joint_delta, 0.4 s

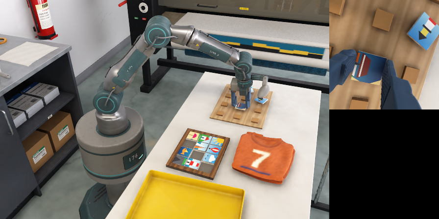R joints -34 32 85 13 53 101, 541 398 33, 4 24 -97, 96 27 11, 46. Torso joints 17. Base. Camera 1067 -803 915, -53 62 -58, 78 63 -4

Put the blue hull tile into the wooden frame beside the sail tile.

R507454539468492375496 B500500500
